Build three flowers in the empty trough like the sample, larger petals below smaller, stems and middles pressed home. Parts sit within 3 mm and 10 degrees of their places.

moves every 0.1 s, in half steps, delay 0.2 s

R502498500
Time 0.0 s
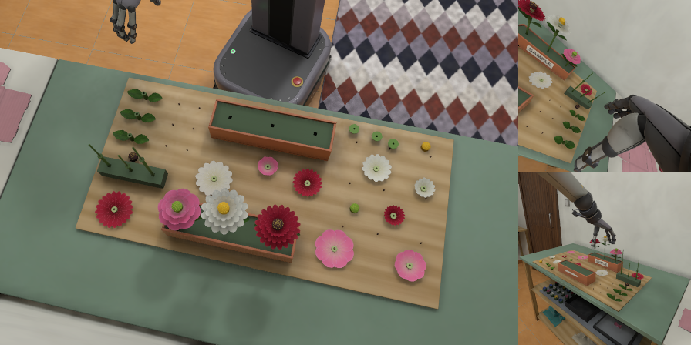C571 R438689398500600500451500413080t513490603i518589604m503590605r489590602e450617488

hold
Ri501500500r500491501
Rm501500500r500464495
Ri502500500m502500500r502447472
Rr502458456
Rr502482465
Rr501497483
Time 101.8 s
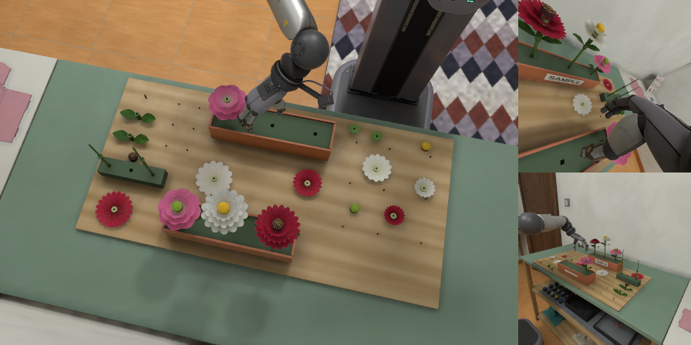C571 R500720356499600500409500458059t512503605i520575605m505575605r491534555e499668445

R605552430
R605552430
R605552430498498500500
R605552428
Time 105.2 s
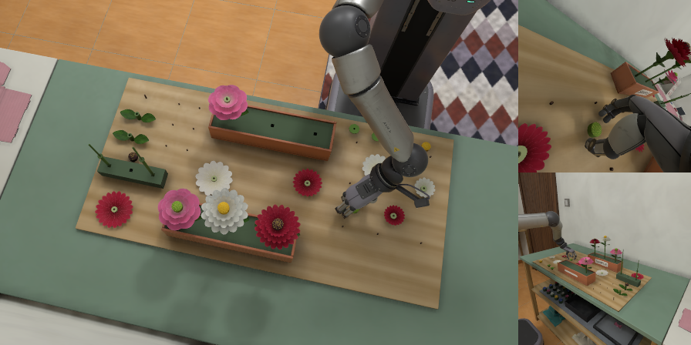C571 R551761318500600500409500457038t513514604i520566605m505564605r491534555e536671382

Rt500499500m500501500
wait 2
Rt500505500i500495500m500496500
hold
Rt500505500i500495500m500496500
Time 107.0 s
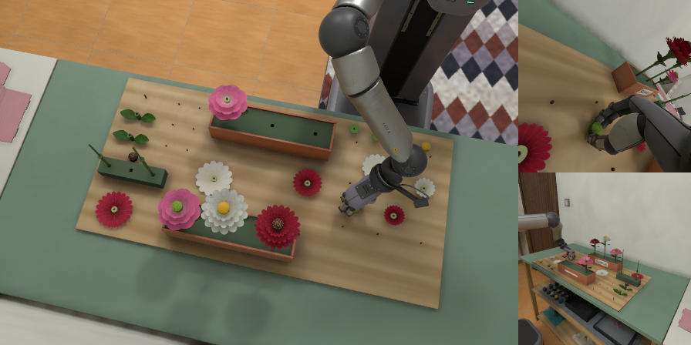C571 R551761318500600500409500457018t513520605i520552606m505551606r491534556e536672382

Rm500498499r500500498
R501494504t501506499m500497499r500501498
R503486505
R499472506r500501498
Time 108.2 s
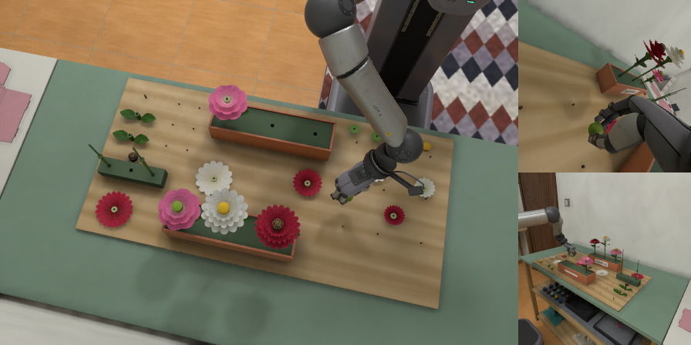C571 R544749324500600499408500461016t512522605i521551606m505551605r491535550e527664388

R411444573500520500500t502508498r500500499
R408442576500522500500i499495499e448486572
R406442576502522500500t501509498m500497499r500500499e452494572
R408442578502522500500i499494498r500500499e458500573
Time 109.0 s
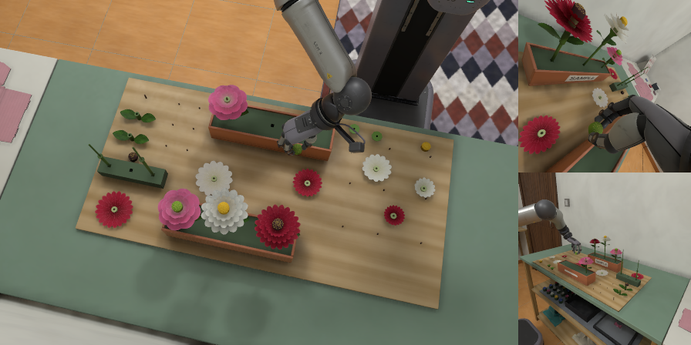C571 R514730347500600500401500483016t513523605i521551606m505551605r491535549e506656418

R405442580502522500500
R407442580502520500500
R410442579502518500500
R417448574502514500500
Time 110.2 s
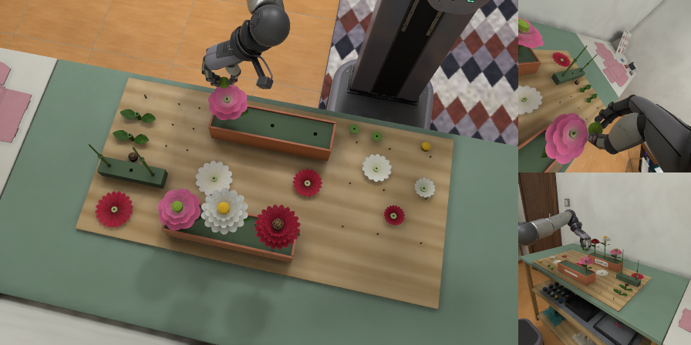C571 R476709375500600501400500508016t513522605i520551605m506551605r491535549e499677453

R502504509500500500500
R502502509
hold
hold
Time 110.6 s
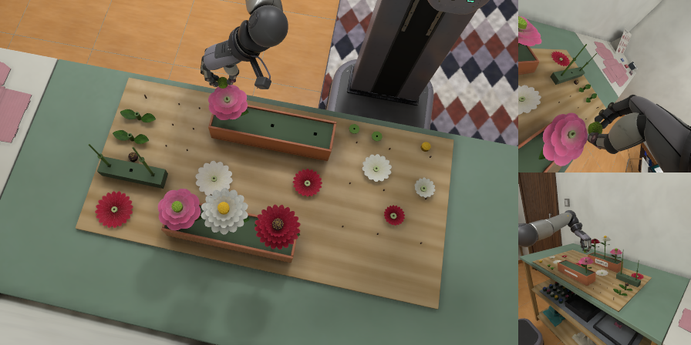C571 R475710375500600501400500509016t513522605i520551606m506551606r491535550e499678453

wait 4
R506512501
R509526496500500500500
R509544494
R509552498
R506544503
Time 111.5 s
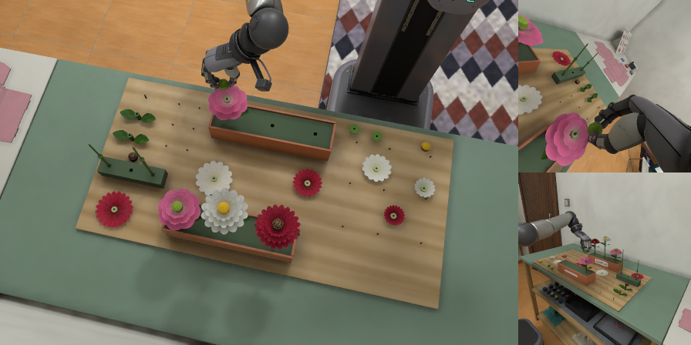C571 R476712374500600501400500509016t513522605i520551606m506551606r491535550e499677453

R505530507
R502516509
R500510508
R500506508
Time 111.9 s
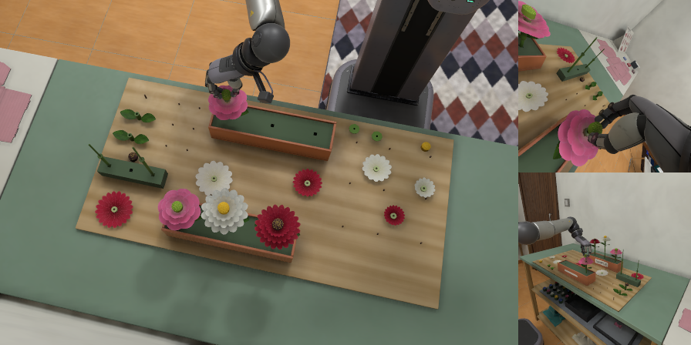C571 R477720373500600501400500509016t513522605i520551606m506551606r491535550e498676452

R502504509
hold
R504500513
R500500512
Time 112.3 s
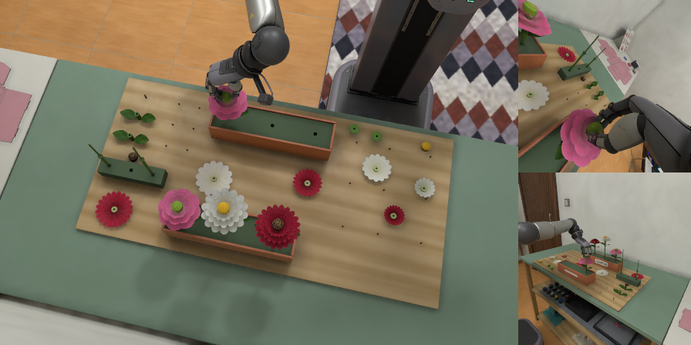C571 R477721373500600501400500509016t513522605i520551606m506551606r491535550e498676452

hold
R500502508
R502506509
hold
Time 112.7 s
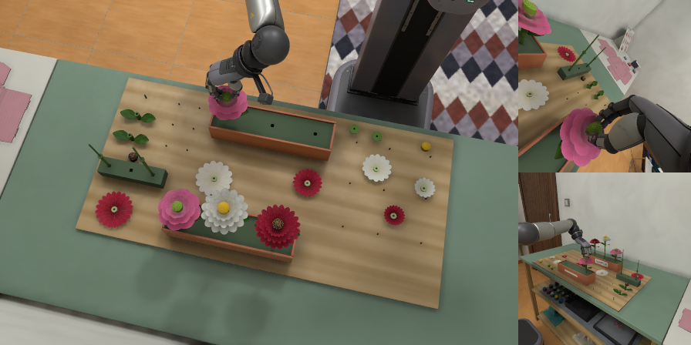C571 R477721373500600500400500509016t513522605i520551606m506551606r491535550e498677452

R502502509t500506499m500498499
hold
hold
Rt500505499i499497499
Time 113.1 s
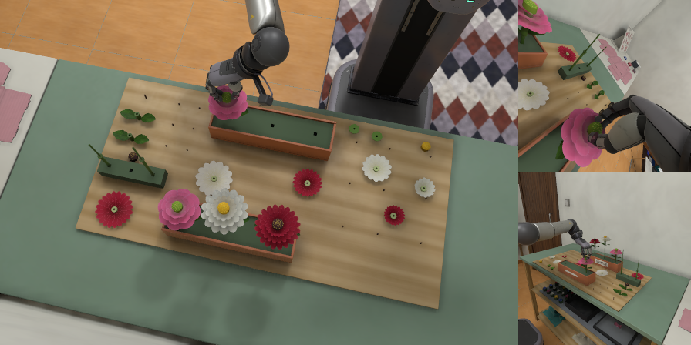C571 R477722373500600501400500509016t513522605i520551606m506551606r491535550e498677452

Rt500502500i500499500m500499500
Rt500499500i500501500m500501500
Rt500498500i500502500m500502500
Rt501497500i500504500m500504500
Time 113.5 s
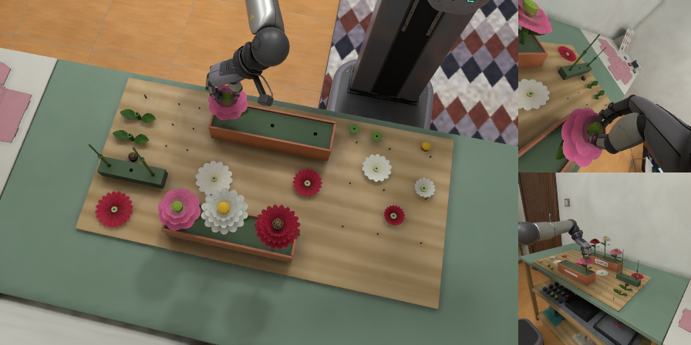C571 R477722373500600501400500509017t512522605i520551606m506551606r491535550e498676452

Rt501496500i500505500m500505500
Rt500496500i500509500m500508500r500499503
Rr500499504
Rt500498499i500506499r500499504
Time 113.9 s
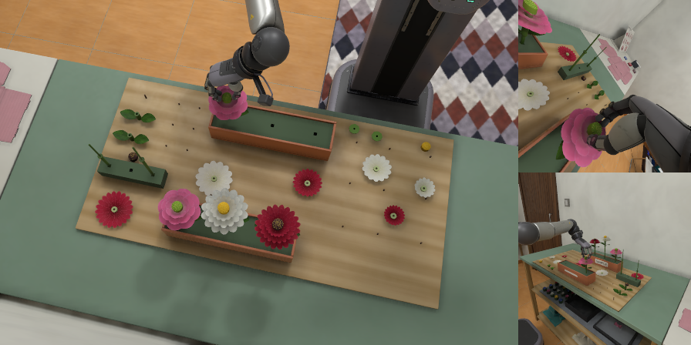C571 R477722373500600500400500509024t513519605i520555606m506555606r491535550e498676452

hold
Ri499500500r500500502
R502494511t500501500i500499500
R502488509
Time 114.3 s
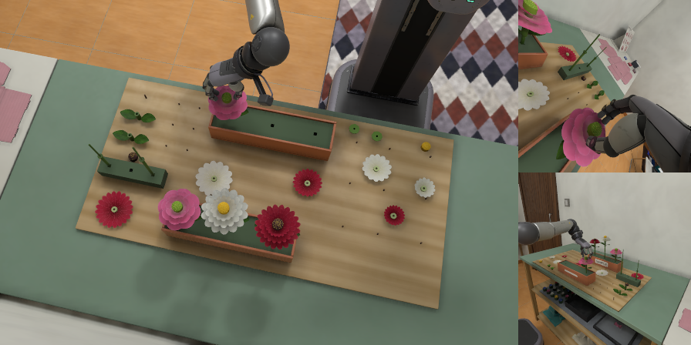C571 R477722373500600500400500509032t513516604i520562605m506561606r491534554e498676452

R504482509t500504500i500499500m500498499
R505480507t500501500m500500499
R505484507500500500500
Rm500501500
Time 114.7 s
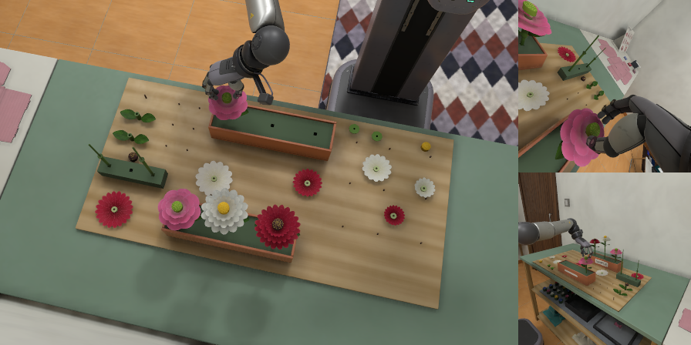C571 R477721373500600500400500509031t513518604i520561605m506561605r491534555e498676452

R502496509
hold
hold
Rt500504500i500495500m500496500
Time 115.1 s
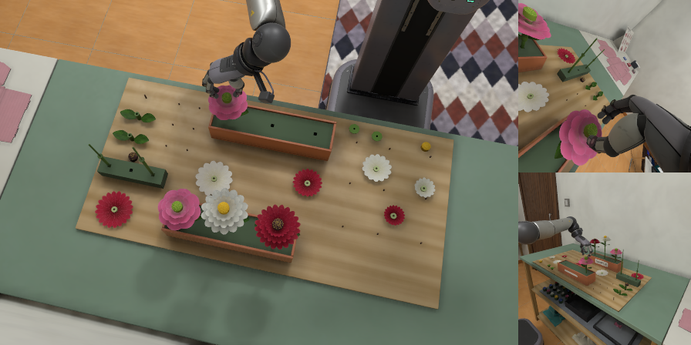C571 R477719373500600500400500509030t513518604i520561605m506561605r491534555e498676452

hold
Rt500504500i500495500m500496500
Rt500503500i500495500m500496500
Rt500503500i500495500m500496500
Rt500503500i500495500m500496500
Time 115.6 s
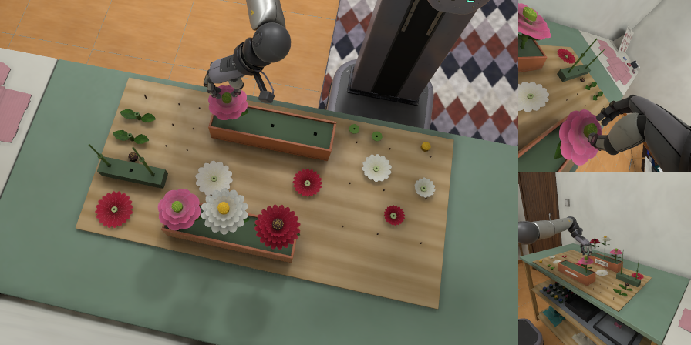C571 R477719373500600500400500509021t513522604i520555605m506557605r491534555e498676452

Rt500503500i500495500m500496500
Rt500504500i500495500m500496500
Ri500494500m500496500
Rt499504500i500494500m500496500
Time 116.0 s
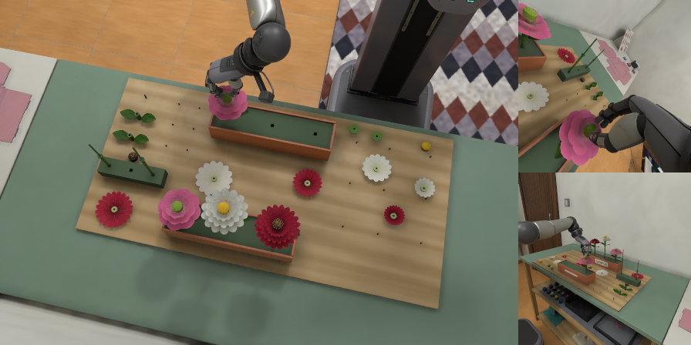C571 R477719373500600500400500509012t513525604i520549606m506552605r491534555e498676452

Rt499504500i500495499m500495500
Rt500504500i500497499m500495500
Rt500504500m500495500
Rt500504500
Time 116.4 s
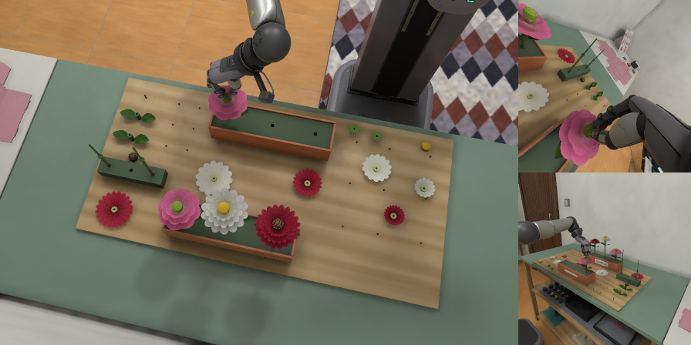C571 R477719373500600500400500509002t512530604i520542605m506546605r491534555e498676452

R502502511t500504500
R502506511i500501500
R502512511t500505499i499498500m499497499r500500499
R502516509t501509497i498495499m499495498r500500497
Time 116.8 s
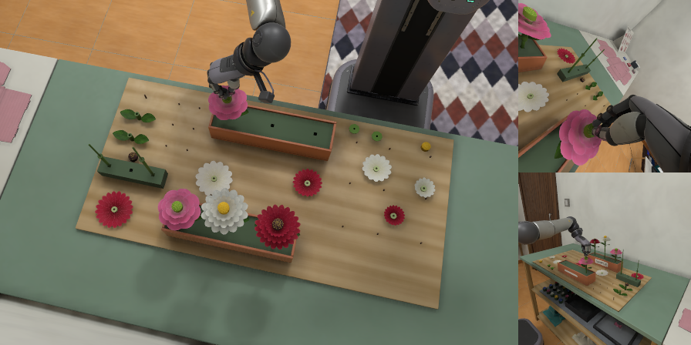C571 R477719373500600500400500509000t513534605i520542605m506543605r491534555e498676452

R502518509t501511496i498493498m499494497
R502522509t501508497i499495498m500496498r500500498
R500524510t501510496i499494498m500496498r500500498
R500524510r500500498
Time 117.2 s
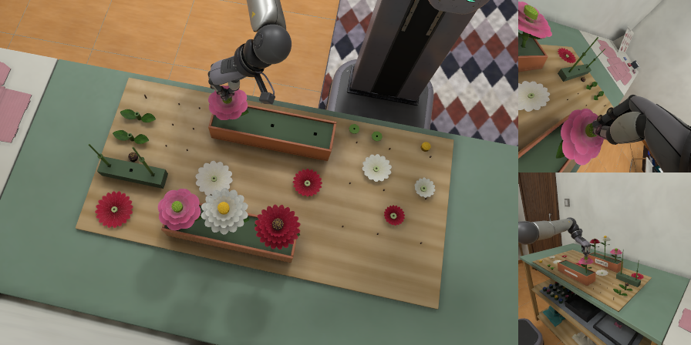C571 R477720373500600500400500509000t513535604i520542605m505540604r491534553e498676452

Rt501511496r500500498
Rr500500498
Rr500501498
Ri498497498r500501498
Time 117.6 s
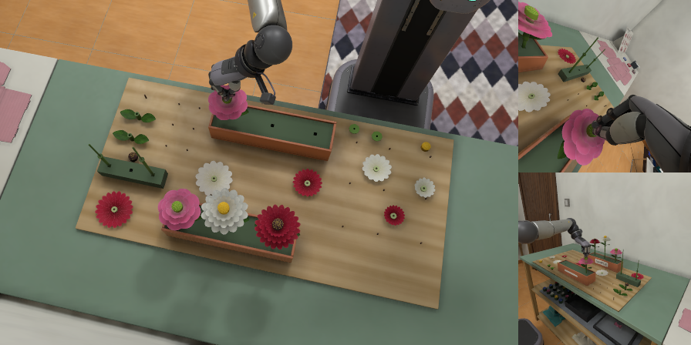C571 R478721372499600499400499509000t513535604i520540605m505539603r491534550e498676451

hold
Rr500501499
Rr500501499
R499522514r500501499
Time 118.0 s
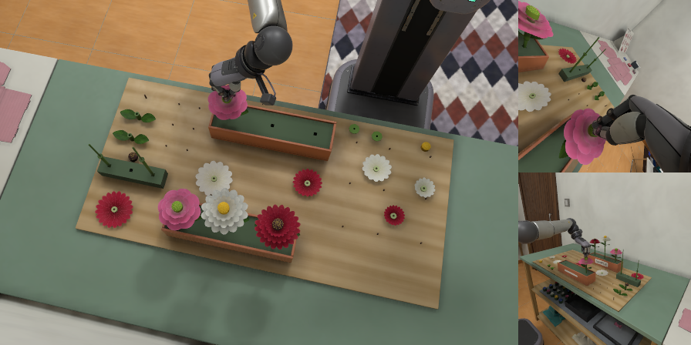C571 R478721372499600499400499509000t512535604i520540605m505538603r491535548e498676451

R499524514
R499526514
hold
R497526514
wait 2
R497510514
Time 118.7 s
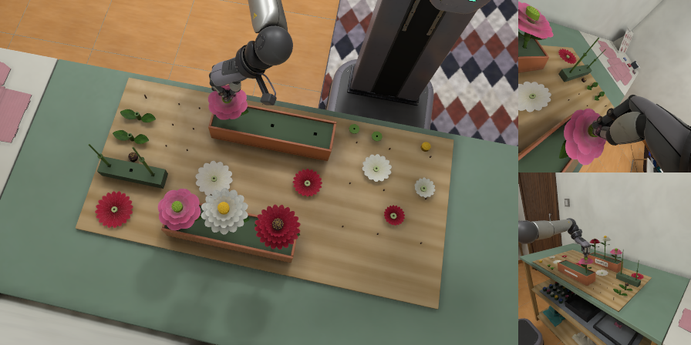C571 R478721372499600499400499509000t512535604i520540605m505538603r491536547e498676451

R500490512t501505498i500503501m500504502r500499501
R504466503t501493500i501512502m501514503r500499504
R510446490t500485500i501519501m501520502r500497506e501438449
R526444458t500485501i502517500m500517501r500498506e508406416
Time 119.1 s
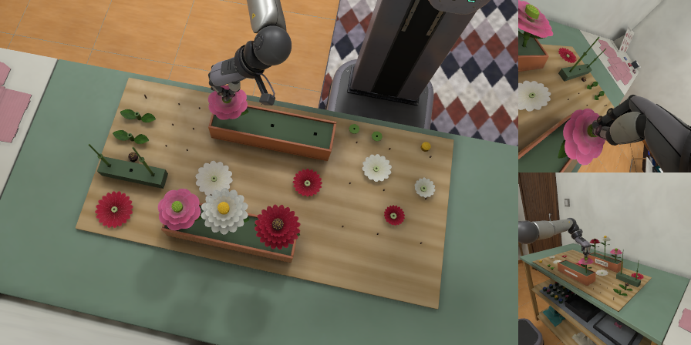C571 R477720372500600500400500509000t513535604i520541605m505540604r491536548e498676451

R542460429t500490500i500513499r500499505e518386385
R551480404i499505499
R552492400t500498500i499501499
R545498415498500500500
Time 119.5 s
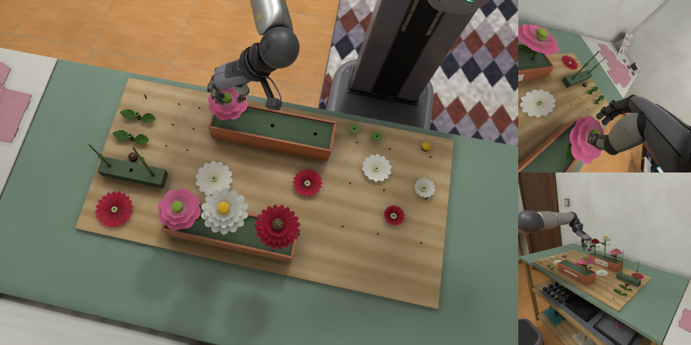C571 R481712364500600501400500509027t513520605i521560606m505560605r491533555e499666444

R537500436
R524500462
R514500482
hold
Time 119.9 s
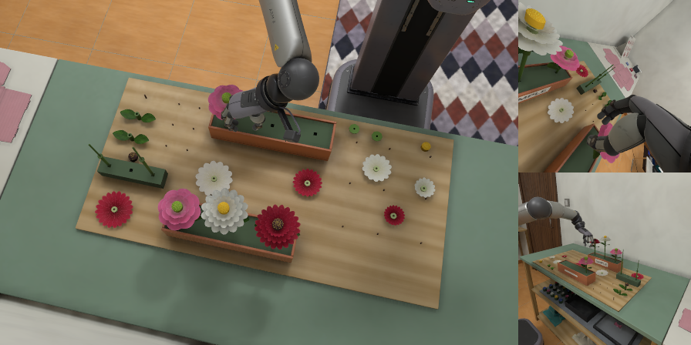C571 R489712349500600500400500509029t513519605i520560605m505560606r491533556e504654428

hold
hold
B500499500
B500495500
B500486500
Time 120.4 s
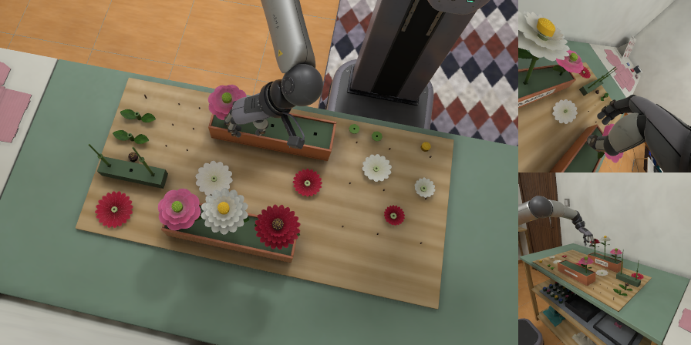C571 R490712347500600500400500509029t513519605i520560605m505560606r491533556e505653424

B500476500
B500466500
B499458500
B499450500
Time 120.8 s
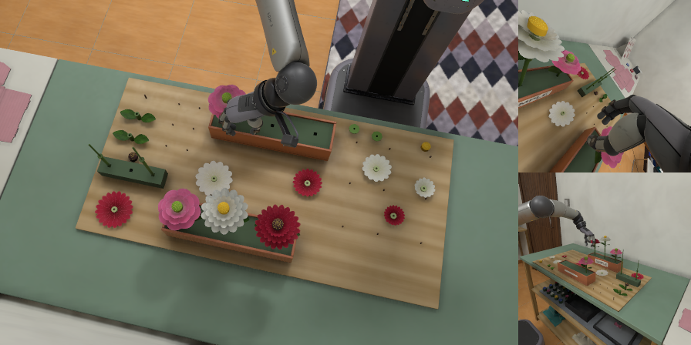C571 R485711348500600500400500509029t513519605i520560605m505560606r491533556e500653426

B500443500
B500438501
B499434501
B499431501
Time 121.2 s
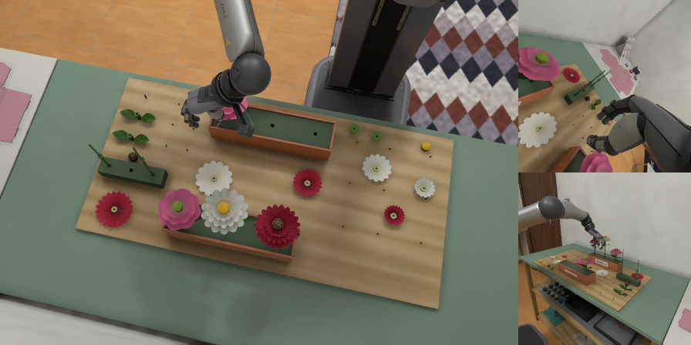C571 R464712353500600499400500509029t513519605i520560605m505560606r491533556e480653430

R514500490 B500430500
B500431500
B499433500
B499436500
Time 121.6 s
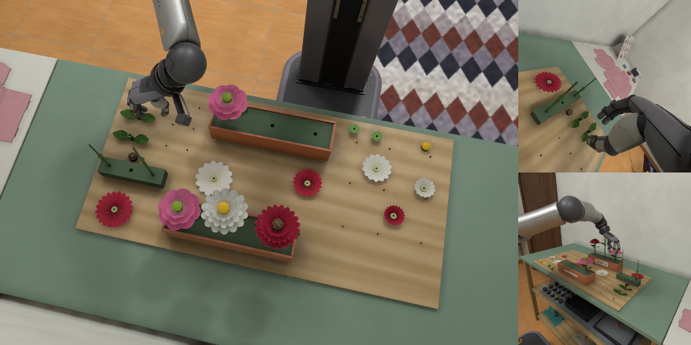C571 R440712358500600500400500509029t513519605i520560605m505560606r491533556e453652433

B499440500
B500446500
B500454500
B500462500
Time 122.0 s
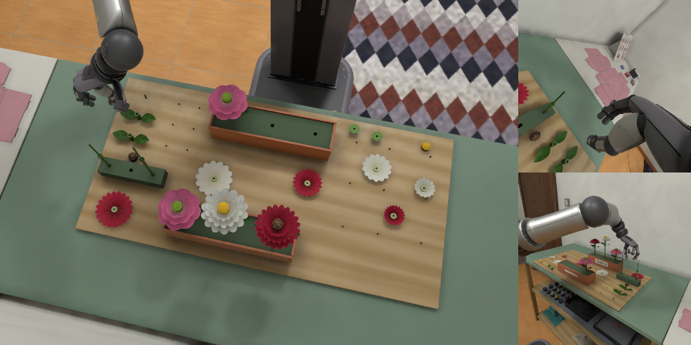C571 R412712365500600500400500509029t513519605i520560605m505560606r491533556e427652440

B500471501
B500481501
R506500501 B500491500
hold
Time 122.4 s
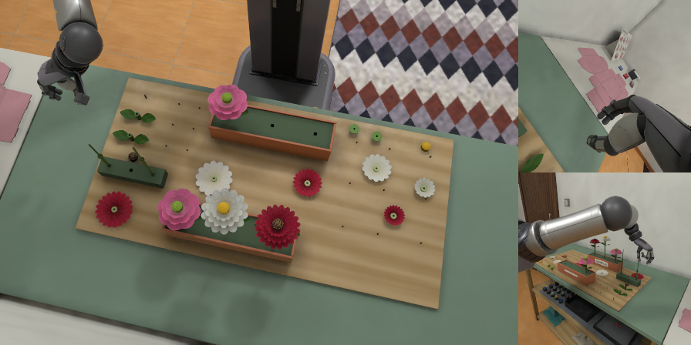C571 R394712369500600500400500509029t513519605i520560605m505560606r491533556e410652443

hold
hold
hold
hold
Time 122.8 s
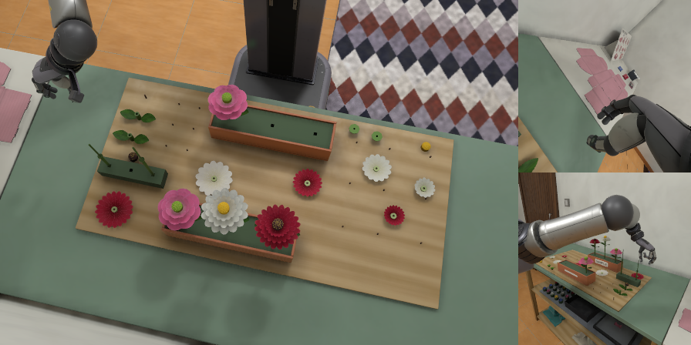C571 R391712369500600500400500508029t513519605i520560605m505560606r491533556e408652443

hold
hold
R507488493
R514476482
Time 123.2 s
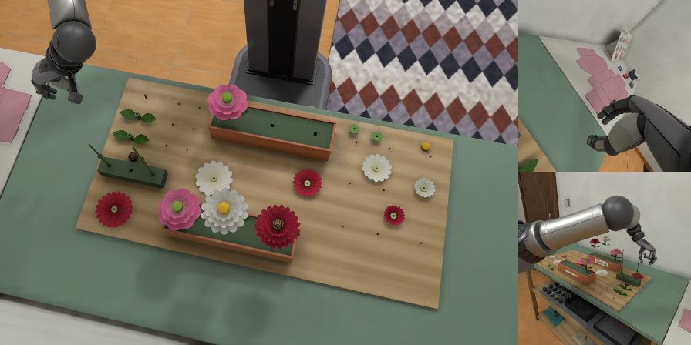C571 R391712369500600500400500509029t513519605i520560605m505560606r491533556e408652443

R526476460
R538486438
R546500417
R552510406
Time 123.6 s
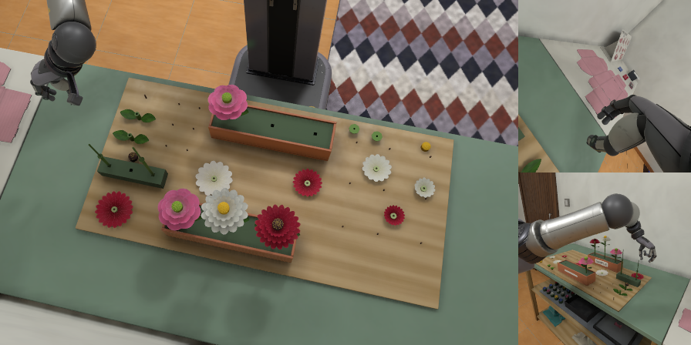C571 R392709366500600500400500509029t513519605i520560605m505560606r491533556e410651440

R549520412
R544524427
R531524453
R519524475e519528465
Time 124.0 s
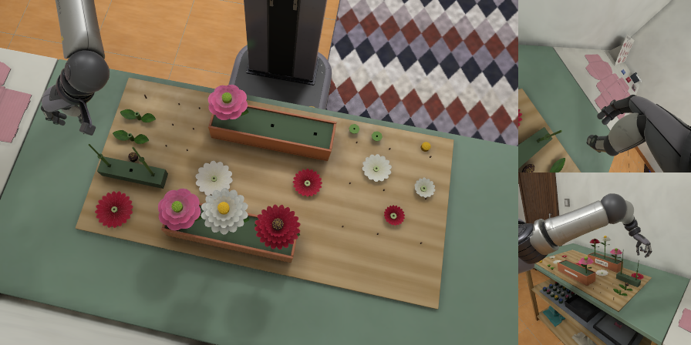C571 R399710353500600500400500509029t513519605i520560605m505560606r491533556e419650425

R508518489e506526481
hold
R502504502
hold
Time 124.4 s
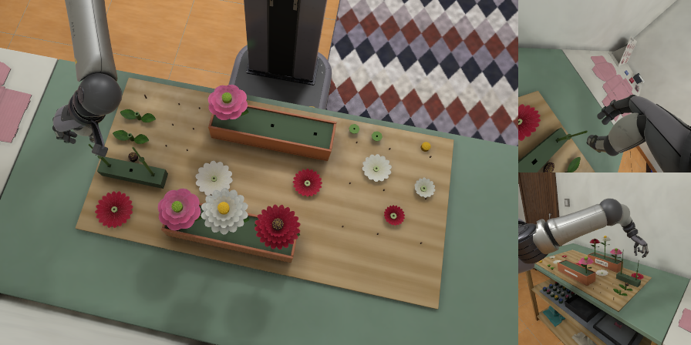C571 R404714345500600500400500509029t513519605i520560605m505560606r491533556e424654418

hold
hold
hold
R506498503
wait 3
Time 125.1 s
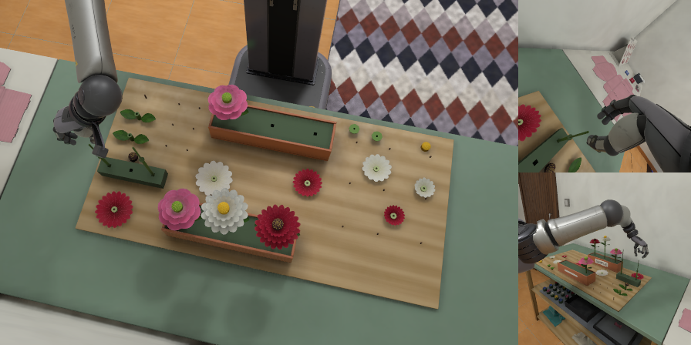C571 R404715344500600500400500509029t513519605i520560605m505560606r491533556e424654418

hold
R504516503
R506534503
R506560503
R506576503
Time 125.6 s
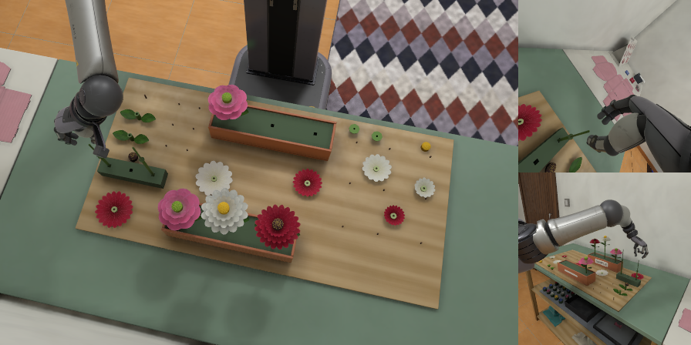C571 R404716344500600500400500509029t513519605i520560605m505560606r491533556e424654418

R506590503
R506594503e504554478
R504580503e504554478
R504560503
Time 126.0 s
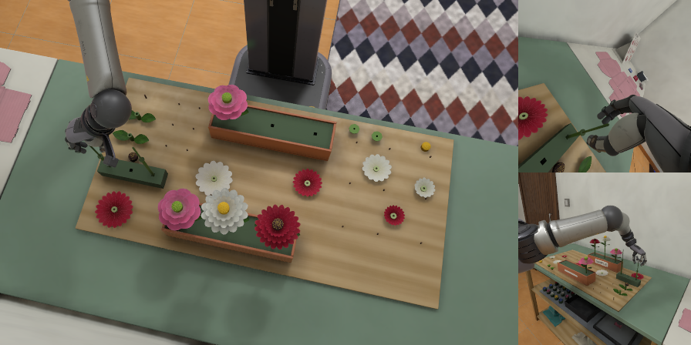C571 R404729344500600500400500509029t513519605i520560605m505560606r491533556e424659416

R502536502
R503518505
hold
hold
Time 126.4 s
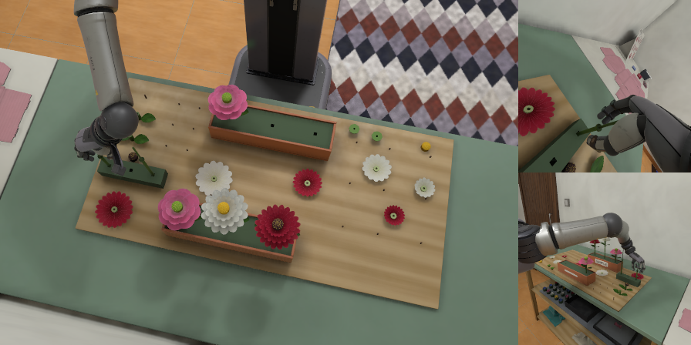C571 R404739344500600500400500509029t513519605i520560605m505560606r491533556e424665414

hold
Rt500505500i500497500m500495500
Rt500506500i500496500m500494500
Rt500506500i500496500m500494500
Rt500505500i500496500m500494500
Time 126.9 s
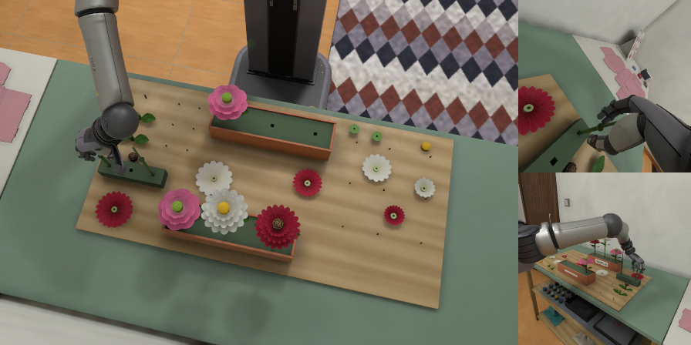C571 R404740345500600500400500509027t513520605i520559605m505559606r491533556e424665414

Rt500505500i500496500m500494500
Rt500505500i500496500m500494500
R504500503t500505500i500496500m500494500
Rt500505500i500495500m500494500
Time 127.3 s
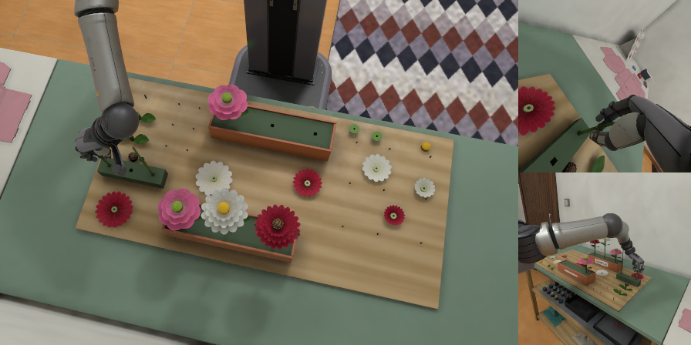C571 R404740345500600500400500509013t513527605i520554605m505551606r491533556e424665414

Rt500500499i500495500m500499499
Ri500495500
Ri500495500
Ri500495500
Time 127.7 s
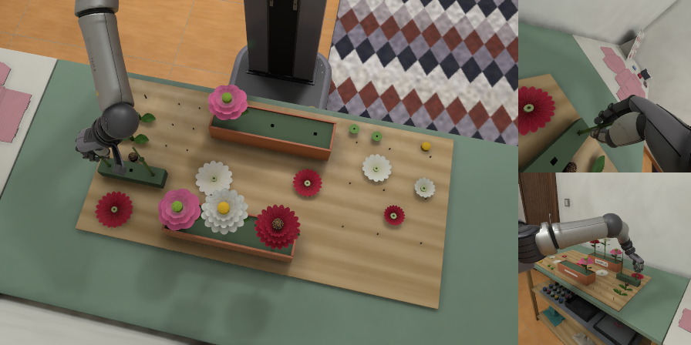C571 R405740344500600500400500509005t513530605i520548605m505547606r491533556e424666414

Rt500505499i499499499m500497499r500500499
Rt501509498i499498498m500495498r500500498
Rr500500497
hold
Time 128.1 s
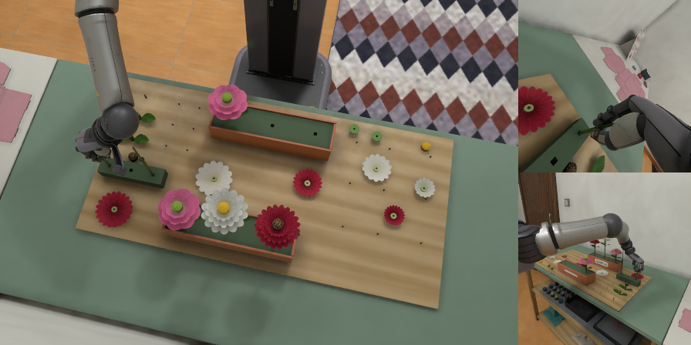C571 R405740344500600500400500509003t513530604i520544605m505546605r491533555e425666414

R502496502r500500498
R502486502t500506498r500500498
R502474502r500500498
R504460503
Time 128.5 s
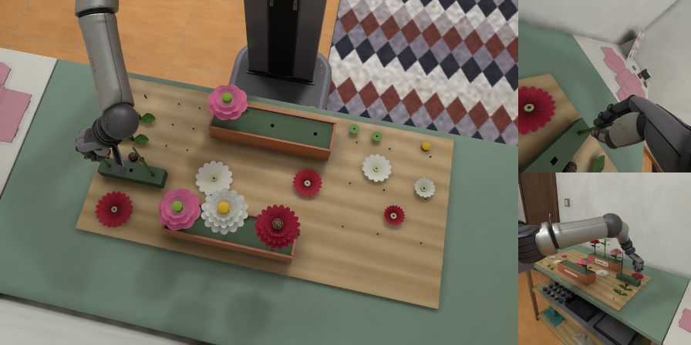C571 R405740344500600500400500509001t514531604i520545605m506546605r491533552e425666414

R504448503r500500498
R507434503500498502500
R517426505500492502500
R541426508500486500500r500501498e492468519
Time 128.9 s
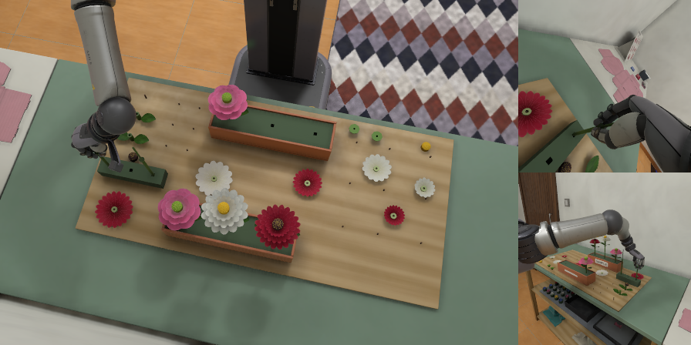C571 R405733344500600500400500509001t514531604i520545605m506546605r491533550e424662415

R567432511500480500500
R597446514500472500500
R619462516500466500500
R635478518502460500500t499506498r500501500e512474502
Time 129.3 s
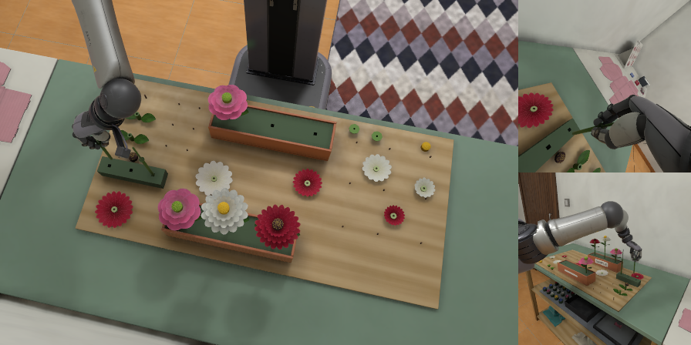C571 R412721345500600499400500500001t514531604i520545605m506546605r491534548e423655418

R641488519502456500500e515480497
R639494518500454500500e518486493
R637496518500452500500e520486490
R633498519500452500500e523488488
